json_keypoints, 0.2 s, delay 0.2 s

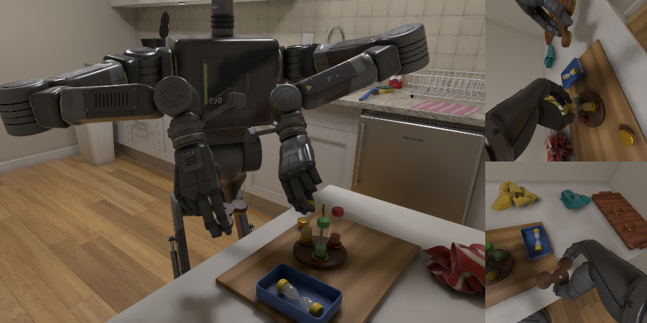R 473 -126 143, -12 34 -93, 95 -23 -21, 60, tips 16 8 124, 23 85 125, 6 83 125, -10 43 56, -22 42 51. L 440 65 121, 28 40 -87, -78 62 3, 17, tips 16 -30 124, 24 -63 125, 6 -62 126, -10 -43 56, -22 -42 51. Base. Camera 1035 -265 463, -89 28 -35, 30 95 0
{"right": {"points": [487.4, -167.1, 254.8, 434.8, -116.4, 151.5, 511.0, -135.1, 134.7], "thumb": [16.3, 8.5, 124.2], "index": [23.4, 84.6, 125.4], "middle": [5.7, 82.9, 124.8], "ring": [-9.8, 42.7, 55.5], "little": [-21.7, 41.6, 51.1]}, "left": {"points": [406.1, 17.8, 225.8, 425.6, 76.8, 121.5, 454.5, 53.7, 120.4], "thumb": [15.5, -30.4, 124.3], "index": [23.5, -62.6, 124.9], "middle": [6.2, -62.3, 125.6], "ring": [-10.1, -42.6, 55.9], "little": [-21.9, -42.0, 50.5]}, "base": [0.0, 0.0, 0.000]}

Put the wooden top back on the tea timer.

{"right": {"points": [487.4, -167.3, 254.9, 441.8, -118.3, 150.1, 504.0, -133.6, 136.3], "thumb": [15.3, 27.5, 122.2], "index": [22.9, 76.3, 124.6], "middle": [6.2, 72.6, 123.1], "ring": [-10.0, 42.5, 55.5], "little": [-21.2, 41.2, 51.5]}, "left": {"points": [406.3, 17.5, 216.0, 431.7, 72.1, 111.6, 449.1, 58.1, 110.9], "thumb": [15.5, -45.4, 120.3], "index": [22.5, -55.6, 122.9], "middle": [5.9, -54.3, 122.6], "little": [-21.5, -42.1, 50.4]}, "base": [0.0, -0.1, 0.000]}
